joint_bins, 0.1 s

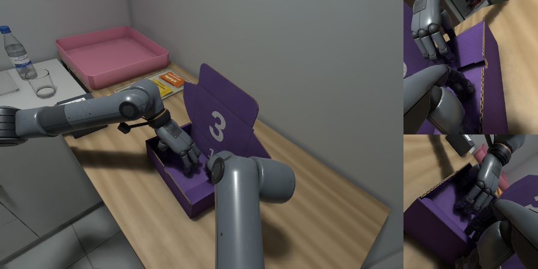R joints 24 45 -28 111 71 -64 -42, 553 -116 52, 22 7 -97, 16 98 10, 38, tips 17 14 124, 26 69 125, 6 68 124, -14 63 121. L joints 25 27 -34 107 54 -75 -24, 524 26 18, 0 0 -100, -31 95 0, 61, tips 17 -8 123, 27 -85 124, 6 -86 124, -16 -86 121. Torso joints 651. Base. Camera 258 -290 551, 54 46 -70, 70 -71 8

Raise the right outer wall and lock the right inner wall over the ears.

128 128 128 128 128 128 128 52 128 130 127 128 127 127 128 128 128 128 127 128 128 128 128 128 128 128 128 164 128 128 128 128 128 128 128 128 128 128 128 128 128 128 128 128
